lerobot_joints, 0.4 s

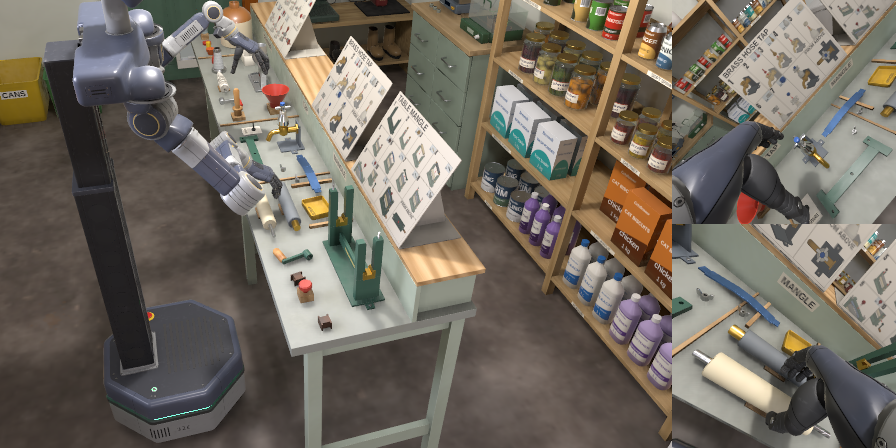R joints 21 44 -110 99 4 -84 93, 381 11 77, 0 0 -100, 100 0 0, 60, tips 15 10 125, 21 85 126, 4 85 125, -12 85 122, -27 86 109. L joints 87 59 -56 98 72 -88 -19, 431 438 319, 0 0 -100, -97 26 0, 96, tips 15 12 123, 21 -106 124, 4 -106 125, -13 -107 122, -28 -104 102. Torso joints 695. Base. Camera 102 -1661 1243, 24 76 -61, 96 -29 2
{"right_j1.pos": 21.4, "right_j2.pos": 44.4, "right_j3.pos": -109.5, "right_j4.pos": 98.9, "right_j5.pos": 4.4, "right_j6.pos": -83.6, "right_j7.pos": 93.3, "right_grip.pos": 62, "right_thumb_x.pos": 14.7, "right_thumb_y.pos": 9.7, "right_thumb_z.pos": 124.6, "right_index_x.pos": 20.7, "right_index_y.pos": 84.5, "right_index_z.pos": 125.7, "right_middle_x.pos": 4.1, "right_middle_y.pos": 84.5, "right_middle_z.pos": 125.4, "right_ring_x.pos": -12.2, "right_ring_y.pos": 84.8, "right_ring_z.pos": 121.8, "right_little_x.pos": -27.2, "right_little_y.pos": 86.3, "right_little_z.pos": 109.1, "left_j1.pos": 86.8, "left_j2.pos": 59.3, "left_j3.pos": -55.7, "left_j4.pos": 98.0, "left_j5.pos": 72.2, "left_j6.pos": -88.5, "left_j7.pos": -19.4, "left_grip.pos": 100, "left_thumb_x.pos": 15.1, "left_thumb_y.pos": 12.0, "left_thumb_z.pos": 123.1, "left_index_x.pos": 21.1, "left_index_y.pos": -105.7, "left_index_z.pos": 124.2, "left_middle_x.pos": 4.0, "left_middle_y.pos": -106.2, "left_middle_z.pos": 125.3, "left_ring_x.pos": -12.5, "left_ring_y.pos": -106.9, "left_ring_z.pos": 121.5, "left_little_x.pos": -28.1, "left_little_y.pos": -104.4, "left_little_z.pos": 102.2, "t1.pos": 695.4, "forward.pos": 0.0, "left.pos": 0.0, "turn_left.pos": 0.0}

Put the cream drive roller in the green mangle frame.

{"right_j1.pos": 20.8, "right_j2.pos": 41.6, "right_j3.pos": -112.6, "right_j4.pos": 91.6, "right_j5.pos": 1.1, "right_j6.pos": -77.5, "right_j7.pos": 96.2, "right_grip.pos": 63, "right_thumb_x.pos": 14.8, "right_thumb_y.pos": 9.3, "right_thumb_z.pos": 124.6, "right_index_x.pos": 20.7, "right_index_y.pos": 84.4, "right_index_z.pos": 125.8, "right_middle_x.pos": 4.0, "right_middle_y.pos": 85.0, "right_middle_z.pos": 125.5, "right_ring_x.pos": -12.2, "right_ring_y.pos": 84.6, "right_ring_z.pos": 121.8, "right_little_x.pos": -27.5, "right_little_y.pos": 87.2, "right_little_z.pos": 109.0, "left_j1.pos": 86.8, "left_j2.pos": 59.3, "left_j3.pos": -55.8, "left_j4.pos": 98.0, "left_j5.pos": 72.1, "left_j6.pos": -88.4, "left_j7.pos": -19.4, "left_grip.pos": 100, "left_thumb_x.pos": 15.1, "left_thumb_y.pos": 12.0, "left_thumb_z.pos": 123.1, "left_index_x.pos": 21.1, "left_index_y.pos": -105.7, "left_index_z.pos": 124.2, "left_middle_x.pos": 4.0, "left_middle_y.pos": -106.2, "left_middle_z.pos": 125.3, "left_ring_x.pos": -12.5, "left_ring_y.pos": -106.9, "left_ring_z.pos": 121.5, "left_little_x.pos": -28.1, "left_little_y.pos": -104.4, "left_little_z.pos": 102.2, "t1.pos": 695.8, "forward.pos": 0.0, "left.pos": 0.1, "turn_left.pos": 0.0}
